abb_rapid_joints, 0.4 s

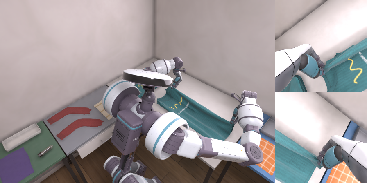R joints 80 41 -53 81 64 -102 30, 737 -291 103, -64 -1 -77, 77 -1 -64, 0, tips 22 48 153, 30 64 155, 6 61 155. L joints 80 41 -52 80 65 -102 29, 738 300 105, -64 0 -77, -77 0 64, 0, tips 21 -43 154, 30 -62 155, 6 -63 154. Torso joints 479. Base. Camera -397 -530 1292, 48 58 -66, 74 -67 -5
T_ROB_R: MoveAbsJ [80.2,40.5,-52.9,80.7,64.3,-101.6,30.2], vmax, fine, tool0;
T_ROB_R: g_MoveTo 0.0;
T_ROB_R: Set_thumb [21.7,48.3,153.5];
T_ROB_R: Set_index [29.8,64.0,154.9];
T_ROB_R: Set_middle [6.4,61.3,154.7];
T_ROB_L: MoveAbsJ [80.1,40.9,-52.1,79.8,64.8,-101.6,28.8], vmax, fine, tool0;
T_ROB_L: g_MoveTo 0.0;
T_ROB_L: Set_thumb [21.0,-42.8,154.4];
T_ROB_L: Set_index [30.0,-61.9,154.6];
T_ROB_L: Set_middle [6.2,-62.9,154.5];
Set_torso [478.9];
Set_base [0.0,0.0,0.0];

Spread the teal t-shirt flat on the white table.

T_ROB_R: MoveAbsJ [81.1,38.0,-53.6,75.1,62.9,-99.8,27.5], vmax, fine, tool0;
T_ROB_R: g_MoveTo 0.5;
T_ROB_R: Set_thumb [24.7,75.1,142.1];
T_ROB_R: Set_index [28.6,46.6,147.1];
T_ROB_R: Set_middle [6.9,52.0,149.9];
T_ROB_L: MoveAbsJ [81.4,38.6,-53.7,74.4,63.8,-99.5,26.4], vmax, fine, tool0;
T_ROB_L: Set_thumb [24.8,-74.8,142.3];
T_ROB_L: Set_index [28.5,-43.3,146.6];
T_ROB_L: Set_middle [6.8,-54.3,149.9];
Set_torso [479.8];
